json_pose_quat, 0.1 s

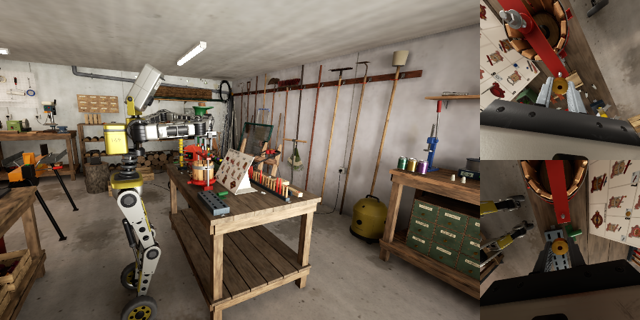R 491 5 1085, 0 0 -100, 100 5 0, 29. L 506 279 1070, 0 0 -100, -69 72 0, 27. Base. Camera -34 -1472 1346, 46 86 -21, 89 -46 3
{"right": {"position": [0.491, 0.005, 1.085], "rotation": [0.002, 0.690, 0.724, 0.000], "gripper": 0.029}, "left": {"position": [0.506, 0.279, 1.070], "rotation": [0.000, 0.374, -0.927, -0.001], "gripper": 0.027}, "base": [0.000, 0.000, 0.000]}

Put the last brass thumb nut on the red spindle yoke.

{"right": {"position": [0.498, 0.028, 1.083], "rotation": [0.002, 0.532, 0.847, 0.005], "gripper": 0.000}, "left": {"position": [0.506, 0.279, 1.071], "gripper": 0.017}}
